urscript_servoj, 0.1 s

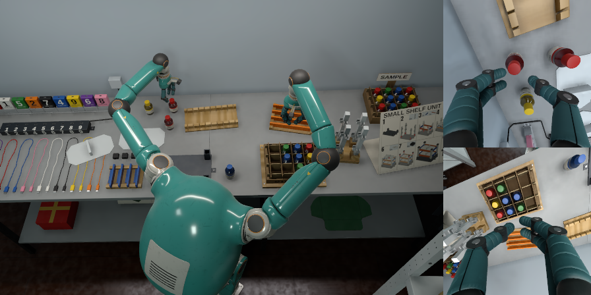R joints 151 57 -86 73 119 -110 -53, 529 -139 311, -1 -1 -100, -27 96 -1, 8, tips 0 -13 145, 12 11 146, -12 12 146. L joints 107 98 -70 78 -79 97 -158, 514 520 116, -1 0 -100, -96 -26 1, 36, tips 0 27 145, 12 -26 146, -12 -26 146. Torso joints 344. Base. Camera -420 -466 1551, 46 34 -82, 53 -85 -5
servoj([2.6398, 0.9996, -1.4937, 1.2768, 2.0806, -1.9170, -0.9318]) # right
rq_move(239) # right
set_thumb([0.000, -0.013, 0.145]) # right
set_index([0.012, 0.011, 0.146]) # right
set_middle([-0.012, 0.012, 0.146]) # right
servoj([1.8721, 1.7141, -1.2300, 1.3641, -1.3718, 1.6852, -2.7545]) # left
rq_move(182) # left
set_thumb([0.000, 0.027, 0.145]) # left
set_index([0.012, -0.026, 0.146]) # left
set_middle([-0.012, -0.026, 0.146]) # left
set_torso([0.344])
set_base([0.000, 0.000, 0.0000])

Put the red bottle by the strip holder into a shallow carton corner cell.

set_thumb([0.000, -0.012, 0.145]) # right
servoj([1.8514, 1.6927, -1.2354, 1.3603, -1.3756, 1.6559, -2.7453]) # left
set_base([0.000, 0.000, -0.0001])
